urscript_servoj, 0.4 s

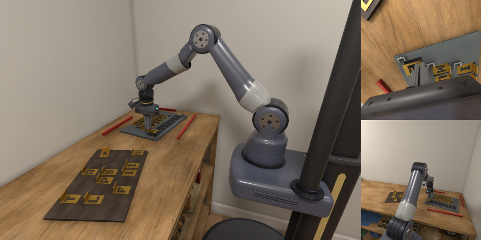R joints 8 51 68 -1 61 90, 599 -75 51, 0 -1 -100, 99 -14 0, 2. Torso joints 503. Base. Camera 161 730 468, 29 -88 -39, -95 -32 1
servoj([0.1358, 0.8824, 1.1885, -0.0095, 1.0682, 1.5792])
rq_move(251)
set_torso([0.503])
set_base([0.000, 0.000, 0.0000])

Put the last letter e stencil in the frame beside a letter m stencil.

servoj([0.1348, 0.8992, 1.1943, -0.0097, 1.0457, 1.5803])
rq_move(255)
